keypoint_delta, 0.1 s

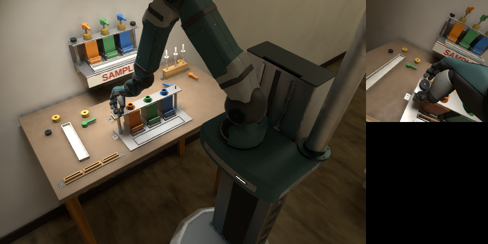R -256 739 874, -27 95 -17, -54 0 84, 44, tips 14 18 124, 21 75 125, 4 80 125. Base. Camera 1720, 1 67 74, 100 -2 0

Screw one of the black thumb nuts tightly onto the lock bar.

R479495491547510529531510504t500500500i500500500m500496500 B500500500
